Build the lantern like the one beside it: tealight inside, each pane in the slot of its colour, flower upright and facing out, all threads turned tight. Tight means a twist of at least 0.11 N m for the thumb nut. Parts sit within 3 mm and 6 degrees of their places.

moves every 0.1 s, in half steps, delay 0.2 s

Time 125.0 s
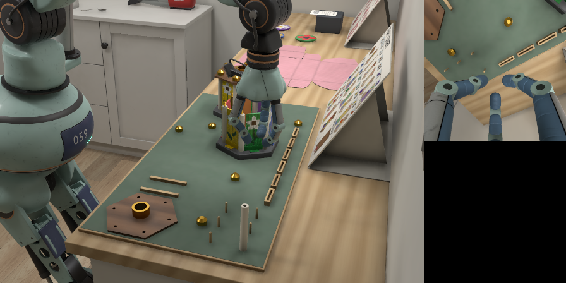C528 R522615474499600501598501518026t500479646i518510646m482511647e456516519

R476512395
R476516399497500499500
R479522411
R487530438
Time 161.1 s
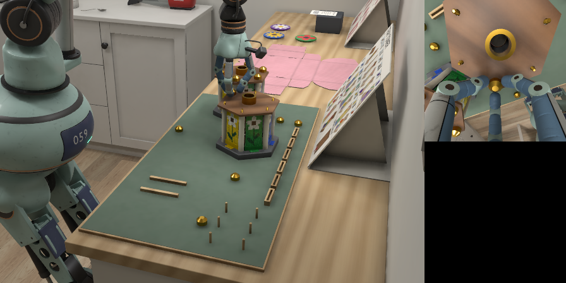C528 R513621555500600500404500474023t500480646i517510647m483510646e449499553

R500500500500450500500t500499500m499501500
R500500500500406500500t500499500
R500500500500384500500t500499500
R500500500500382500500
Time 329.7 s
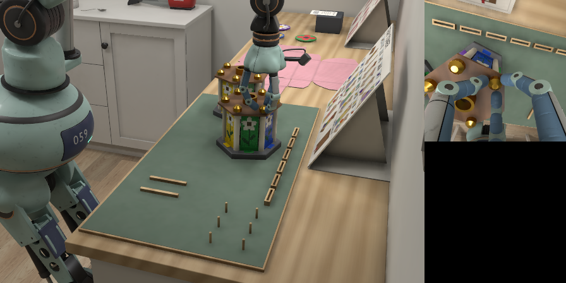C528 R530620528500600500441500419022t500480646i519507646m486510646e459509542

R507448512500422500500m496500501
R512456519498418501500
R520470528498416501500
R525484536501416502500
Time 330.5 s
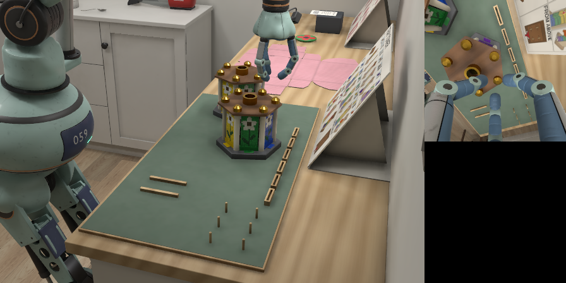C528 R536604537499600499539500408027t500479646i519510646m481511646e457506546

R508546509500444500500
R502542503500466500500t500499500
R498524501
hold
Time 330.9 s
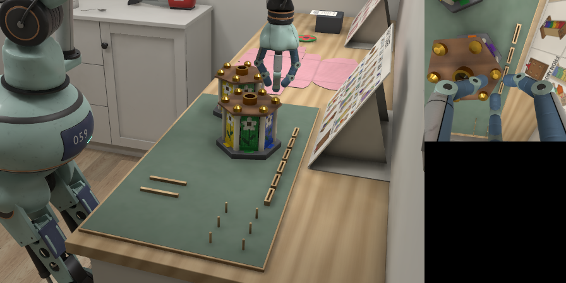C528 R539613541499600500582500442027t500479646i519511646m481511646e462511548

R500500500
R500500500500500500500
hold
R502510499
R502522499
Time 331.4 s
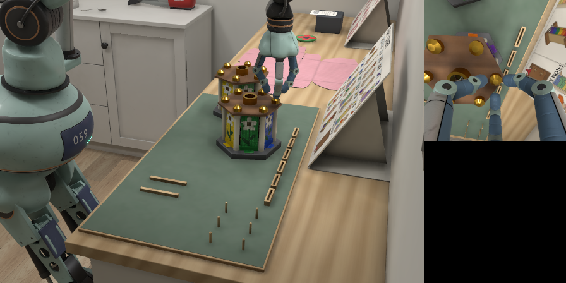C528 R539616541500600500585500447028t500478646i519511646m481511646e463512547

R502528499
R502524499
R500514500
hold
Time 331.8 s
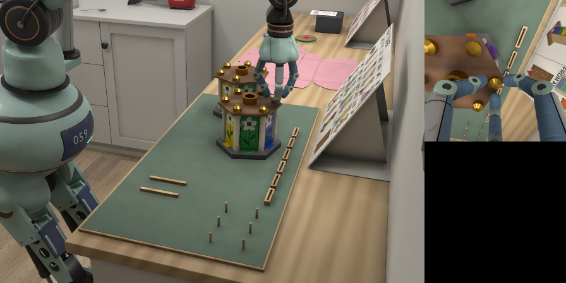C528 R539620541499600500585500447028t500478646i519511646m481511646e464514547

hold
Rt500504500i497498500m504498500
hold
Rt500504500i496498500m504498500
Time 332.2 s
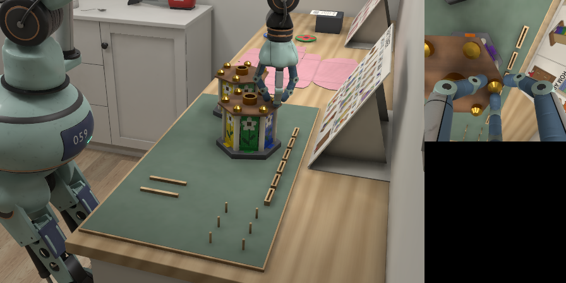C528 R539622541500600500585500447028t500478646i519511646m482511646e465515547

Rt500504500i496498500m504498500
Rt500499500m504497500
Rt500501500i499500500m501499500
Rt500507497i492495496m508495495
R500502500t500514493i484491490m516491490
Rt500517491i479488487m521488486
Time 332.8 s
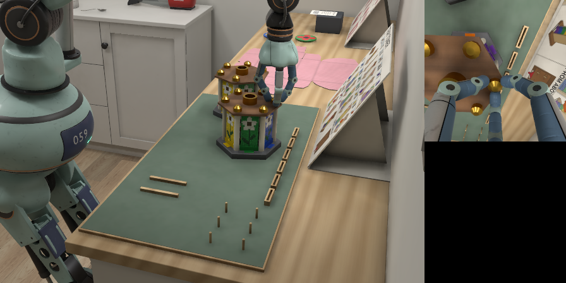C528 R539622541500600500585500447020t500481647i516509647m486508647e465515547

Rm520488487
Ri481489488
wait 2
R500500500499514498500
R500502500500530500500
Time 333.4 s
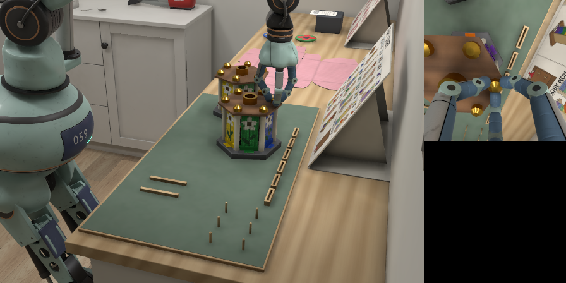C528 R539622541499600500585500447016t500484646i514508646m487508646e465515547

R500502500500536500500
R500502500500538500500
R500502500500538500500i479492488m517486488
R500502500500536500500
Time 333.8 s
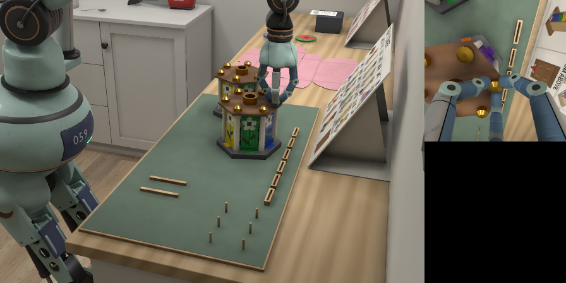C528 R539622541500600500572500431015t500484645i515506645m489509645e465515547

R500502500500536500500i477495488m515484489
R500502500500536500500
R500502500500522500500i476497488m513482489
hold
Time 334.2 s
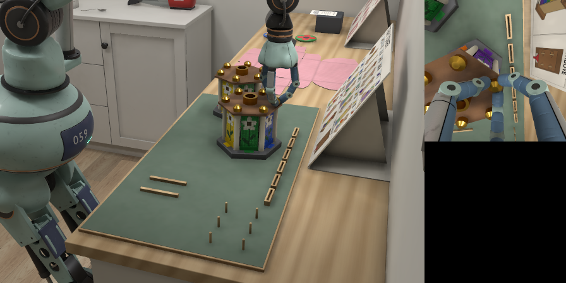C528 R539622541500600500551500414016t500484645i516504645m490511645e465515547

Ri476498488m512480489
hold
Ri475499488m512479488
hold
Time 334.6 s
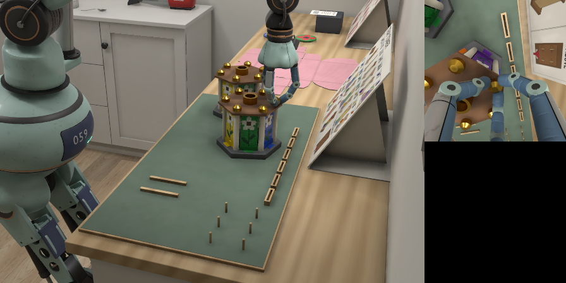C528 R539622541500600500546500411015t500484645i516504645m490511645e465515547

R500502500500504500500t501515493m511478488
R500502500500514500500
R500502500500524500500
R501502502500528500500t501515493m511478488
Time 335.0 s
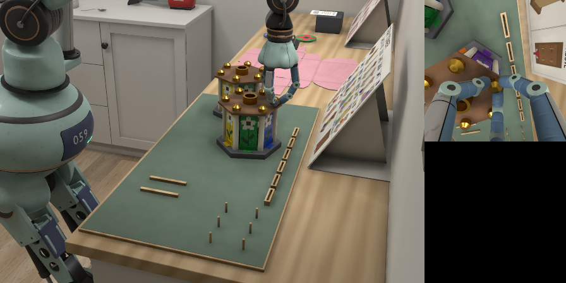C528 R539622541500600500544500410015t500484645i515506645m490510645e465515547

R501502502500526500500
R501502502500518500500t501515493i476497488m510477488
hold
hold
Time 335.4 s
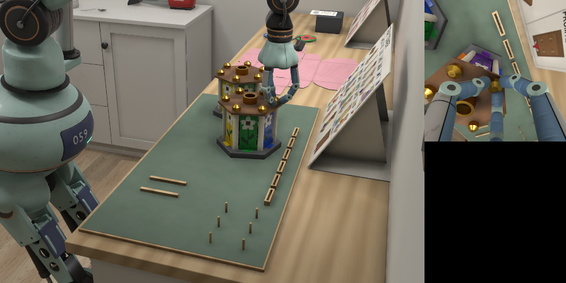C528 R539622541500600500528500404015t500484646i514506645m490510645e465515547

R501498502t501512495i484494492m511484491
R501496502t500504499i494499498m503494498
Rt500499500i501500500m499501500
R500492500t500497500i503501500m497501500
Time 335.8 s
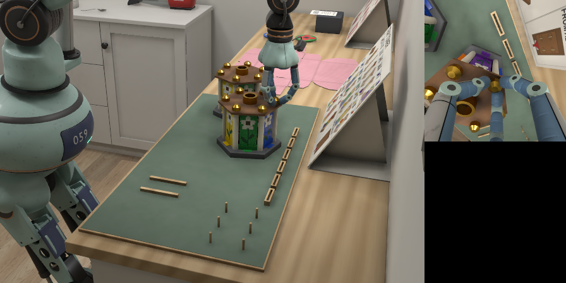C528 R539622541499600500526501403015t500483646i514507646m489510646e465515547

R500476500499498498500i502501499m497501499
R498460501499492498500
R495452503498466501500i501501500m497501500
R493450504498440501500t500499500i501502501m496500501
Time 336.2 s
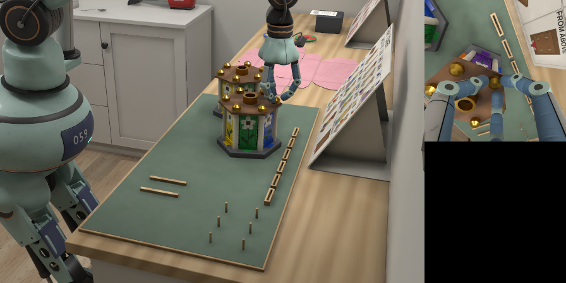C528 R539619541500600500527500404021t500480646i517508646m487511645e464514547

R493456507500426500500i502502501m496500501
R489462509500420500500t500499500
R482470513501420502500t500499500i501501500
R479474516501420502500m499500500
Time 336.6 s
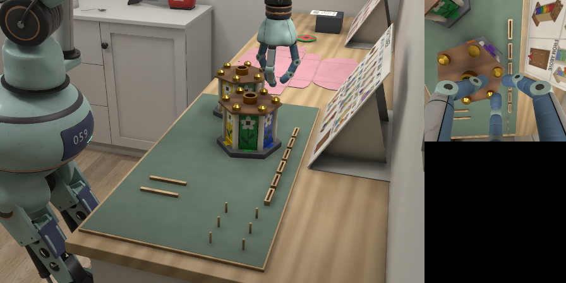C528 R538608542500600499567499425025t500479646i518510646m483511646e460509548

R476480518500420500500i500501500
R472484520500420500500
R470492524500420500500
R470498524500418500500
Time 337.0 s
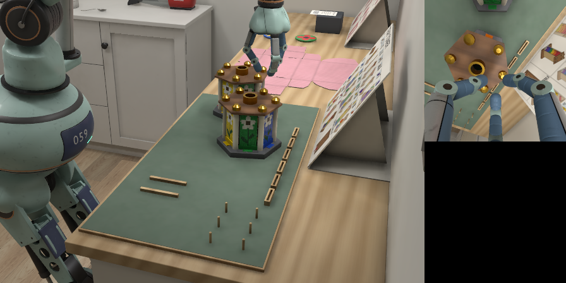C528 R533603546500600500597500476027t500478646i519511646m482511646e455504549

R469502522498420501500
R469504522498420501500
R472508523501420502500
R473514522501418502500
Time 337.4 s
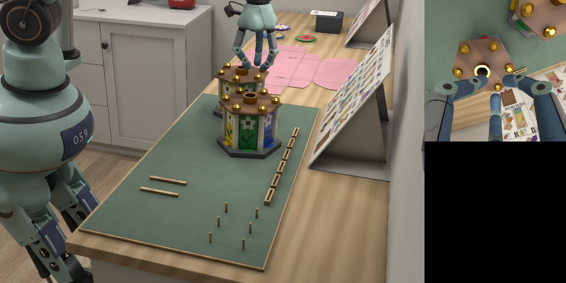C528 R526603551500600499593500536027t500478646i519511646m482511646e450500551

R476520518500418500500
R477526517500420500500
R481532515500420500500
R486538511500422500500
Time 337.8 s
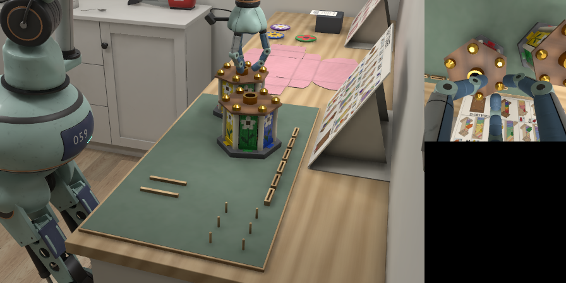C528 R521606555500600500556500583027t500478646i519511646m482511646e447498553

R490540506500446500500
R495538503500472500500
R498522501500488500500
hold
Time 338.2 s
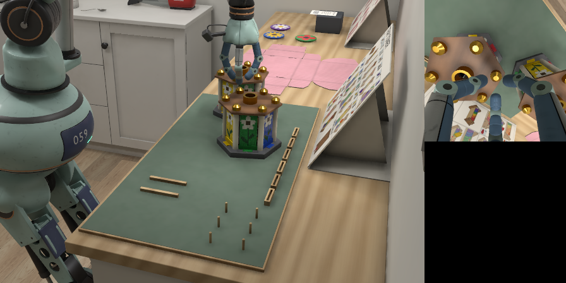C528 R518614557500600500512500599027t500478646i519511646m482511646e448499554

R500500500
hold
R500502500
R503512501
R503524501
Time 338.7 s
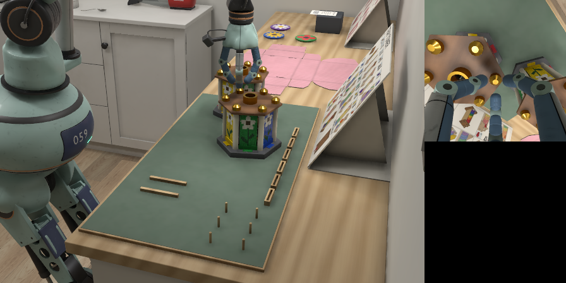C528 R518616557500600500509500600027t500478646i519511646m482511646e449500554

R503526501
R500524500
hold
R500504500
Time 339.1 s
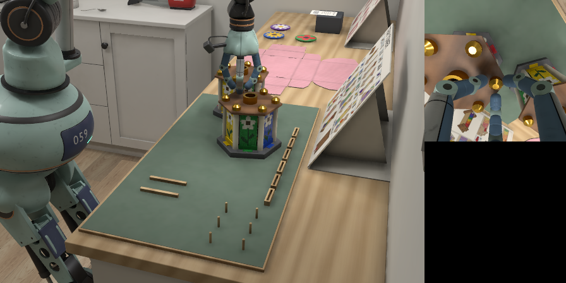C528 R518621558500600500509500600027t500478646i519511646m482511646e452501554

hold
Rt500504501i497498501m503497501
hold
Rt500505500i496498500m504497500
Rt500506500i495497500m505497500
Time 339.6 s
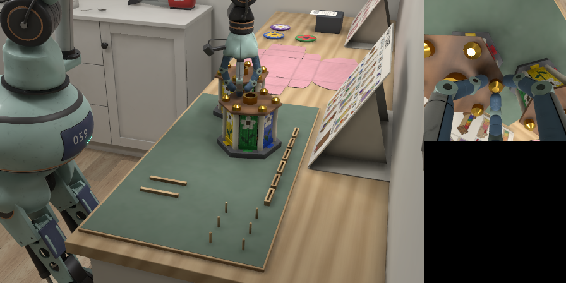C528 R518622557500600500509500600026t500479646i518511647m482511646e453502554

Rt500506500i499499500m505497500
Rt500504498i494497497m505497498
Rt500509494i486492491m513493492
Rt500515491i478487486m520488486
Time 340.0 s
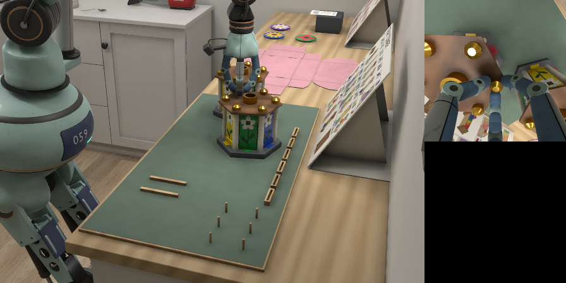C528 R518622557500600500509500600019t500484648i516509648m485509648e452502554

Rt500517491i477487485m521488486
Rm521489487
hold
hold
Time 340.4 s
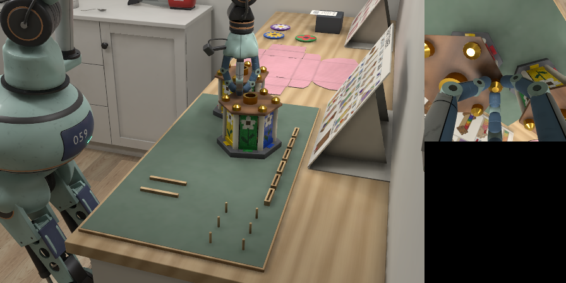C528 R518622558500600500509500600017t500484646i516509647m486507646e453502554

R500502500499514498500
R500502500499530498500
R500502500500536500500
R500502500500538500500
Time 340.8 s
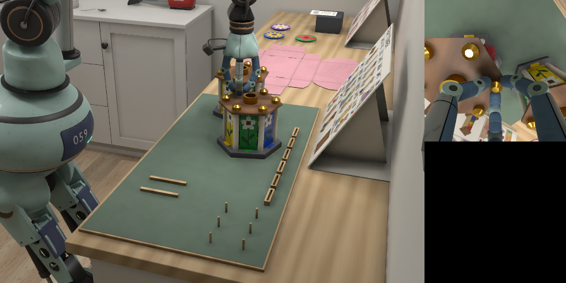C528 R518622558500600500516500599017t500485646i516508647m487508646e453502554

R500502500499538498500i475491486
R498502501499538498500i476493487m517486487
R498502501500538500500i475495487m516484487
R500502500500534500500
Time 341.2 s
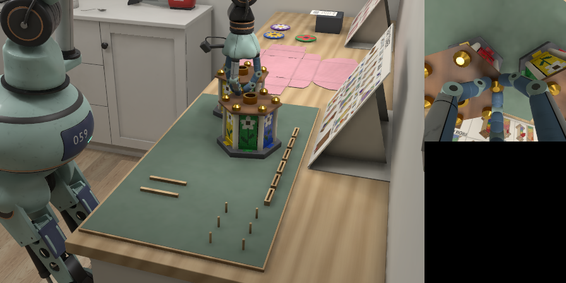C528 R518622557500600500543500590015t500485646i517504646m489511646e453502554

R500502500500522500500i474498487m515482487
hold
Ri473499487m514480487
hold
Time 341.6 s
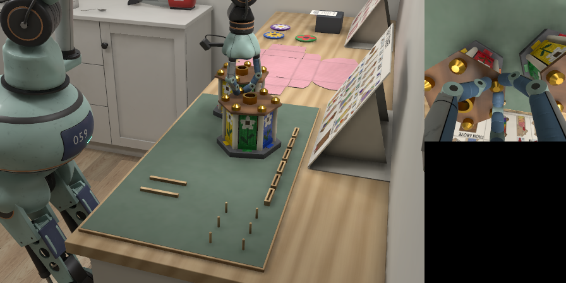C528 R518622557500600500559500581015t500486646i517503646m490511646e453502554

Rt501515492i472500487m514479487
hold
hold
Rt501515492i472501487m514479487
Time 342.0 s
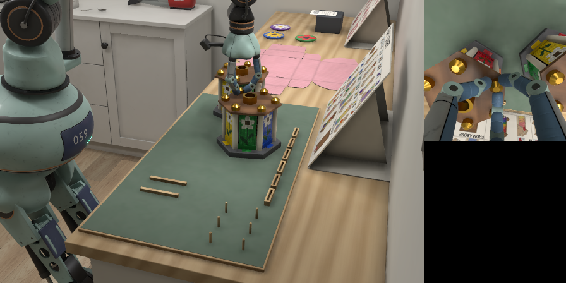C528 R518622557500600500559500581015t500486646i516505646m489511646e453502554

R500502500500504500500
R500502500500518500500t501515492m514478487
R500502500500528500500
R499502498500522500500
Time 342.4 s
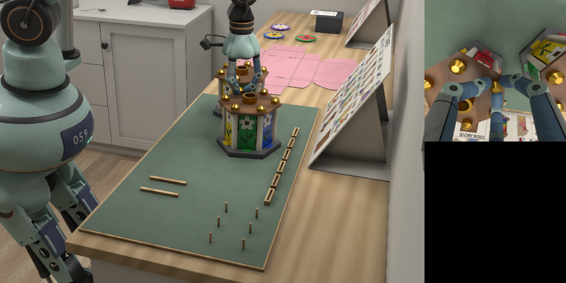C528 R518622558500600500561500579015t500485646i515507646m488510646e453502554

hold
Rt501515492m514477486
hold
hold
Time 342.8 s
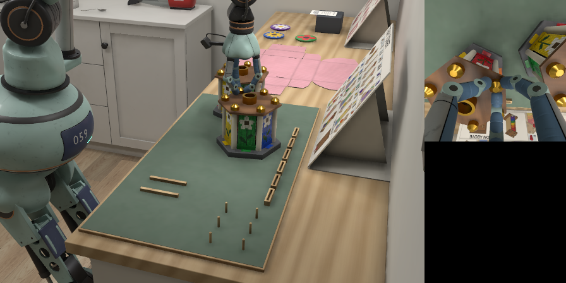C528 R518622557500600500570500572015t500485646i514509646m488510646e453502554

hold
R500498500t501511495i483496492m511484491
R500496500t500503499i495499498m503495498
Rt500499500i501500500m499501500
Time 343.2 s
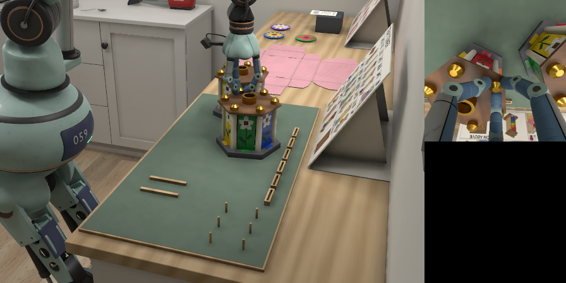C528 R518622557500600500570500572015t500485646i513510646m487509646e453502554

R500492500t500497500i503501500m497502500
R500478500t500496499i503502499m497502499
R498460497500494500500
R495448482500472500500t500498500i501501500m497500500
R493442462500448500500t500498501i501500501
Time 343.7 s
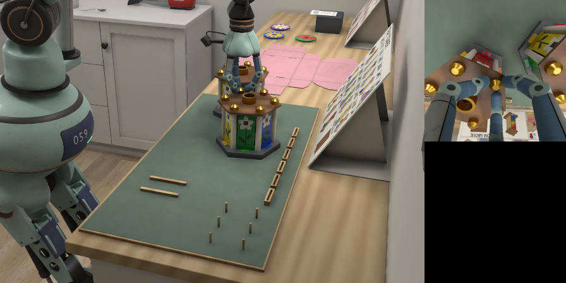C528 R518620557500600500570500571022t500482646i516511646m485511646e451501554

R491452444500432500500i501499501
R489466431500424500500
R489482426498422501500m499500501
R489496426498422501500i501500500
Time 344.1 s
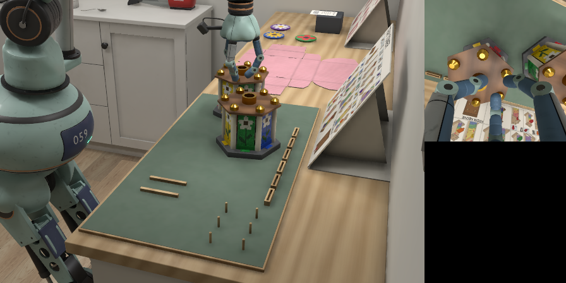C528 R517608550500600500542500591026t500479647i518512646m482511646e445496551

R489522438500424500500
R492546453500432500500
R495548473498456501500
R498540489497480499500
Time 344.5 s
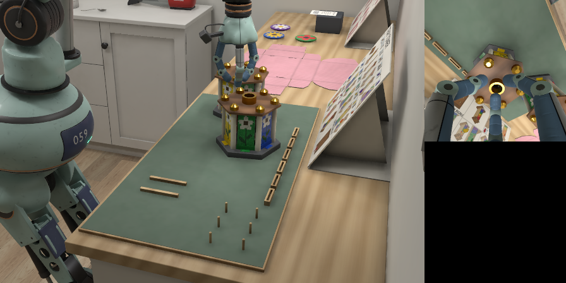C528 R514608535500600501486499599027t500479647i519511647m481511647e443496546

R499522498499494498500
R498508501500498500500
R500500500
hold
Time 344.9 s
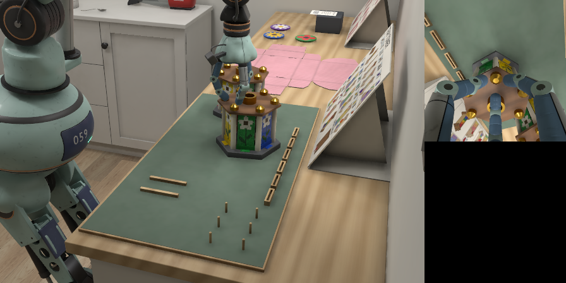C528 R514616531500600500465500594028t500479647i519511647m481511647e447499544

R500502500
R498510501
R498522501
R500526500
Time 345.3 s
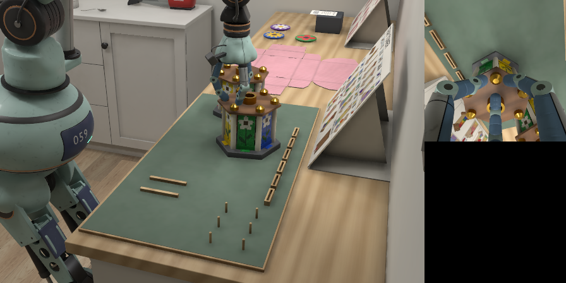C528 R514616531500600500465500594028t500479647i519511647m481511647e447499544

R502524499
R500514500
hold
hold
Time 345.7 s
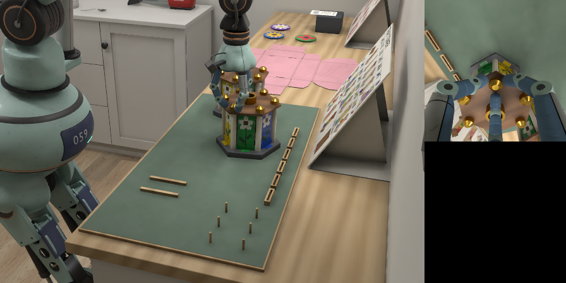C528 R514621531500600500465500594028t500479647i519511647m481511647e450501543

Rt500505500i496497500m504497500
hold
Rt500506500i495497500m505497500
Rt500500499i495498500m505497500
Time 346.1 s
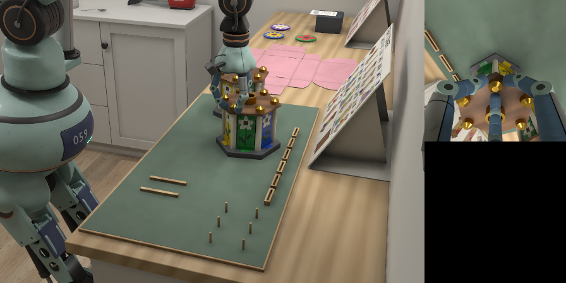C528 R513622531500600500465500594026t500480647i519511647m482511647e450501543

Rt500504498i496498498m504498498
R500502500t500508496i492495495m508496495
Rt500509497i490495495m510495495
Ri490495495m510495495
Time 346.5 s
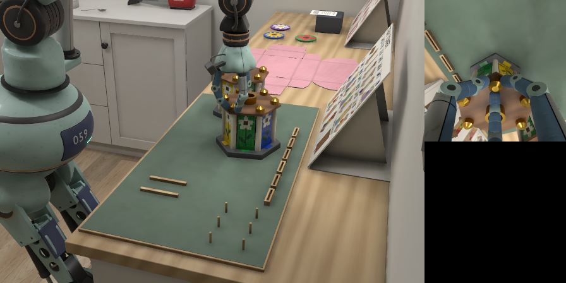C528 R513622531500600500465500594019t500482647i515508647m485508647e450501543

Rt500508497i489494495m511494495
Rt500509496i488493494m512493494
Rt500510495i487492493m513492493
R500500500500502500500t500511495i486492492m514492492
R500502500500516500500t500512495i485491492m515492492
R500502500500530500500
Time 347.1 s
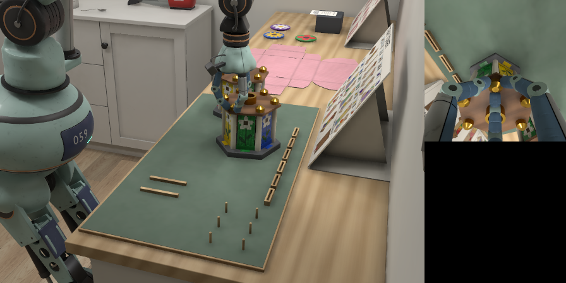C528 R513622531500600500465500594016t500484646i515508646m486508646e450501543

R500502500500534500500
R500502500500536500500t500513493i481491490m516489490
R499502498500538500500t500514492i479491488m517487489
R497502499500538500500t500515492i478492488m517486488
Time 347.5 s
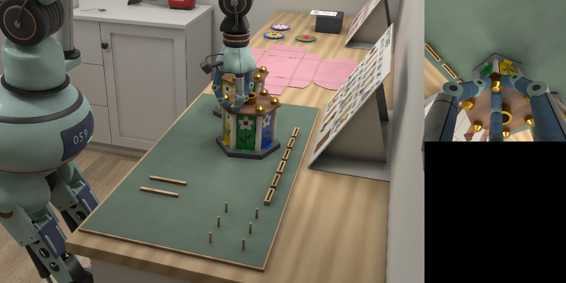C528 R514622531500600500486500599016t500485646i516507646m488509646e450501543

R498502501500538500500t500516491i476493487m517484487
R500502500500534500500m516482487
R500502500500522500500i475496487
hold
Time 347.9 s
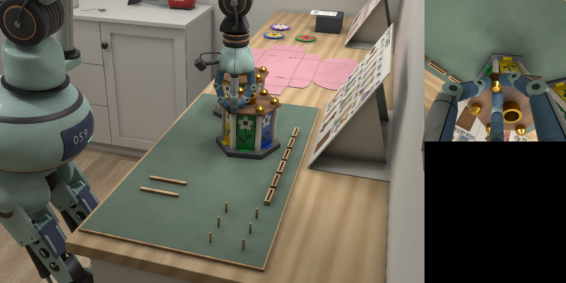C528 R514622531500600500513500599016t500485646i517504646m489510646e450501543

Ri474497487
hold
R500502500500502500500i473498487m515482487
R500502500500510500500
